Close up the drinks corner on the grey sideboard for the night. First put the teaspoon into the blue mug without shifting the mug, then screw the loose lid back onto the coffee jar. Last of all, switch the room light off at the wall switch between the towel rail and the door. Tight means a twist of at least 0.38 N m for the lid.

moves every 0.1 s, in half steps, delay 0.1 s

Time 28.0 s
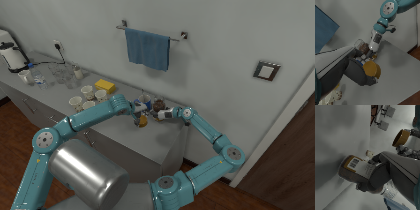C546 R489694422463542583409500460065t517507625i521586625m504588625e568674335 L470670389500600500454500411057t515488624i521418625m504416625e396635333

R415496454500478500500 L464450510500468500500
R415496454500476502500 L464464510500466500500
R415496454500476502500 L467478512500466500500
R415500454500476500500 L467484512502468502500
R415500454500476500500t499543490i500471495e468512540 L466488510500468502500
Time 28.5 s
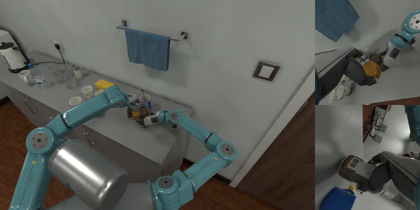C546 R466694410447542574419500441065t517507625i521586625m504588625e563678343 L461661392500600500482500402057t515488624i521418625m504416625e396630330

R417500454498476500500e466508540 L466486510500468500500
R420498456500478500500e464510540 L466488510500468500500
R426502460500480500500e464512538 L467488512500466500500
R440510467500484500500 L467494512500466502500
R459516478500490500500 L466498510500468502500
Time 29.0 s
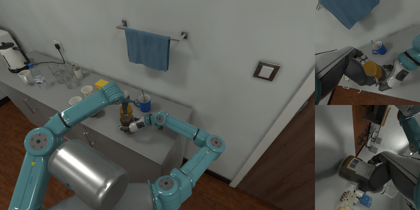C546 R446695399434543562431500427065t516507625i521585625m504588625e554681353 L452658396500600500512500401057t515488624i521418625m504416625e398628328

R477520487 L466504510502468500500e502494496
R490522495t499527497i499482499m500491499 L466508510502468500500
R498516496t500505500i500497500m500498500 L470512510500472500500
R500508498t500499500i500501500m500501500 L476518507500478500500e499518514
Rt500499500i500502500m500502500 L484528505500486502500e493520514
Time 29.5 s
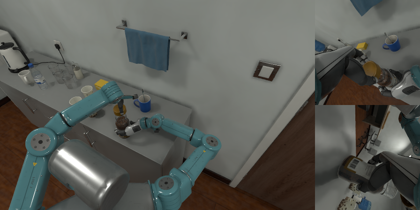C546 R443699397433542561433500426068t515505624i521586625m504589625e552683354 L444661398500600500537500407057t515488624i521418625m504416625e398628329

Rt501499500i500502500m500502500 L492534502500492502500e488514509
Rt501499500i500502500m500503500 L498528500
Rt501495500i500504500m500504500 L500520500
Rt500498500i500503500m500502500 L500512502
Rt499500500i500501500m500499500 L500506500
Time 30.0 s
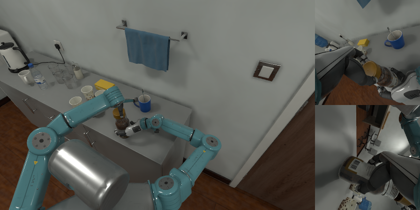C546 R443700397433543561433500426076t516501624i521591625m504593625e552683354 L443667398499600500541501409057t515488624i521418625m504416625e396631331

Rt499502500i500499500m500497500
Rt500502500
Rt500502500
L500500500500500498500
hold
hold
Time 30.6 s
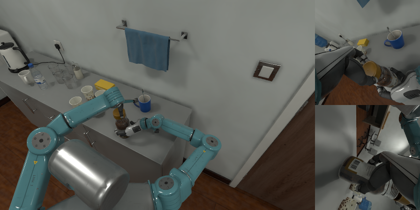C546 R443700397433543561433500426072t515503624i521590625m504590625e552683354 L443667398500600500541500409057t515488624i521418625m504416625e395631331

L504502498504500502500
L506506494510500505500
L508508492514500507500
L506508494512500505500e494504504
L504510496508500504500e492510506
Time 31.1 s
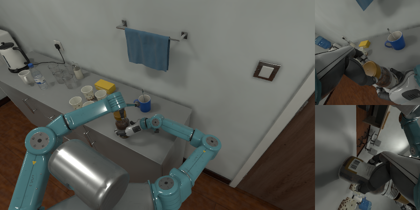C546 R443700397433543561433500426072t515503624i521590625m504590625e552683354 L444669397496600509541509409057t515488624i521418625m504416625e394631331

L500508502504500502500e496510506
L496504508
L497504510494500498500
Ri500499500 L496506508486500493500
Rt500506500i500493500m500494500 L498510506484500493500
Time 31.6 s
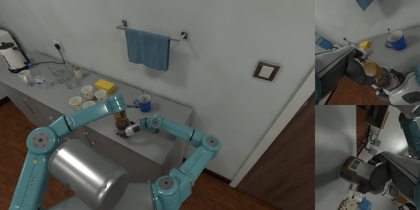C546 R443700397433543561433500426072t515503624i521590625m504590625e552683354 L444670399498600506541506409057t515488624i521418625m504416625e394633332

Rt500512500i500488500m500488500 L498512504488500495500
Rt500501500i500493500m500492500 L500512500494500496500
Rt501516500i500491500m500496499 L500510498
Rt502534496i499483498m500493498 L500512498
Rt503545492i499476497m500489498 L500514498t502461490
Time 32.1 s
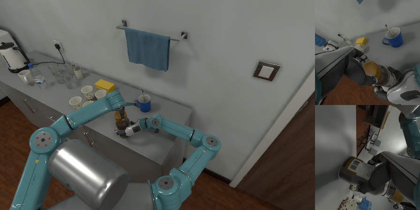C546 R443700397433543561433500426065t515506625i521585625m504587625e552683354 L444673399501600500541500409057t516488624i521418625m504416625e394635333

Rm500487498 L500512500
Rt503543490i500473495m500485497 L500512500
hold
L500508498t502462490i499525495m501515498
hold
Lt502463491
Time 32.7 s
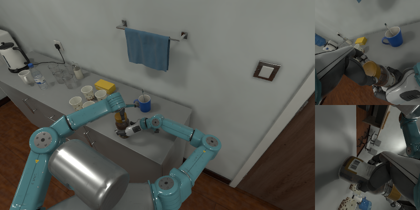C546 R443700397433543561433500426064t516507625i521585625m505587625e552683354 L444675399501600501541500409057t515488625i522418625m504416625e394636334

L500500500
hold
hold
R500500500
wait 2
L502502498500514500500
L502504498498540500500
L500504496498566500500
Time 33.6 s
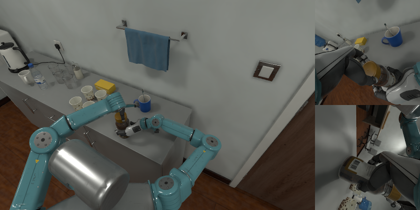C546 R443700397433543561433500426064t516507625i521585625m505587625e552683354 L444675399500600500534500406057t515488625i522418625m504416626e390636334

L500504496498584498500
L500504494500596498500
L498504494500600498500
L498504494500600500500
L496506496498600500500
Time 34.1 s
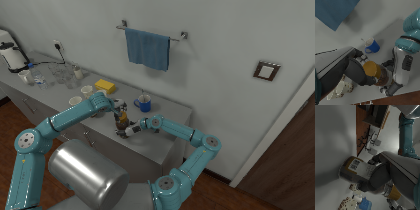C546 R443700397433543561433500426064t516507625i521585625m505587625e552683354 L444675398500600500466500406057t515488625i521418625m504416626e375643336

L496506498498600500500
L494506500498598500500
Rt501542491i500473496 L496506498500592500500
L496506500500578498500
L496506500498556500500
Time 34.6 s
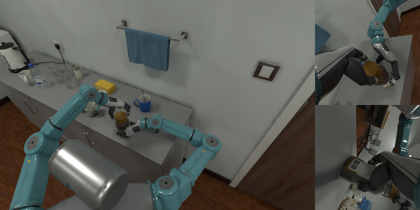C546 R443700397433543561432500426064t516507625i521585625m505587625e552683354 L443675397500600500406500465057t515488625i521418625m504416626e378653340

L498506500498528500500
hold
Lt502464491i499524496m500514498
hold
L500500500500500500500
hold
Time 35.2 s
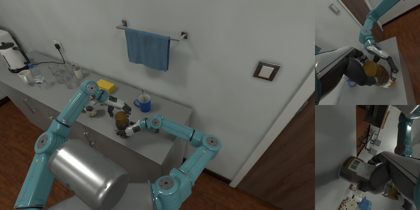C546 R443700397433543561432500426064t515507625i521585625m505587625e552683354 L442675397501600500401501490057t515488624i521418625m504416626e387652340

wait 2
L500504500t502467493i499522497m501513498
L500506500t501485498i499510499m500506499
L500506500500500502500t500501500i500499500m500500501
Lt500501500m500499500e496492498
Lt500501500i500499500m500498500
L498502504500498500500t500501500i500498500m500498500
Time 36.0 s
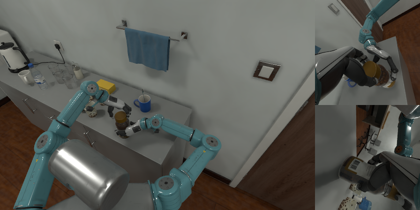C546 R443700397433543561433500426064t515507625i521585625m505587625e552683354 L442676397500600500401500489061t515491624i521416625m504414626e386651340

Lt500503500i500496500m500496500
L500500504500494500500t500509500i500491500m500493500e494490496
L500500504500474500500t500506500m500495499e464486494
L500498502500448500500t500503500i500498500m500499499
L500500500500424500500t500499500i500503500m500502500
